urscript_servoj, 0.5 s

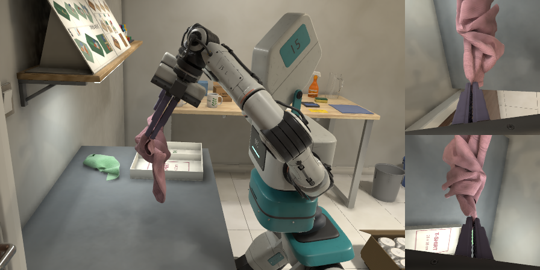R joints 135 10 -84 72 103 -105 -23, 478 -27 340, 47 -3 -88, 88 -4 47, 4. L joints 140 40 -93 86 107 -102 -45, 489 222 340, 47 -2 -88, -88 4 -47, 3. Torso joints 194. Base. Camera 451 1064 632, -10 -94 -33, -99 9 5
servoj([2.3553, 0.1751, -1.4682, 1.2617, 1.8006, -1.8262, -0.4061]) # right
rq_move(247) # right
servoj([2.4388, 0.7032, -1.6233, 1.4971, 1.8639, -1.7716, -0.7936]) # left
rq_move(249) # left
set_torso([0.194])
set_base([0.000, 0.000, 0.0000])

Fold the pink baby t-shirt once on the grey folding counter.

servoj([2.3610, 0.1779, -1.4763, 1.2648, 1.8065, -1.8182, -0.4067]) # right
rq_move(246) # right
servoj([2.4391, 0.7008, -1.6224, 1.4950, 1.8648, -1.7722, -0.7930]) # left
rq_move(248) # left
